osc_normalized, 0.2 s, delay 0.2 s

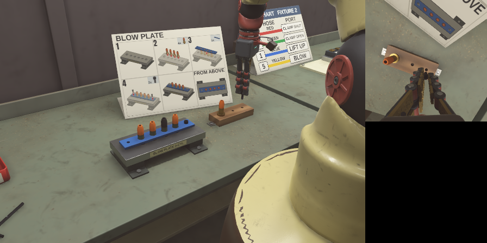R 453 -562 961, 0 0 -100, 6 -100 0, 8. Base. Camera 34 384 1392, 51 -71 -49, -81 -58 0

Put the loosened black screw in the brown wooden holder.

[0.000, 0.000, -0.060, 0.000, 0.000, 0.000, 1.00, 0.000, 0.000, 0.000]
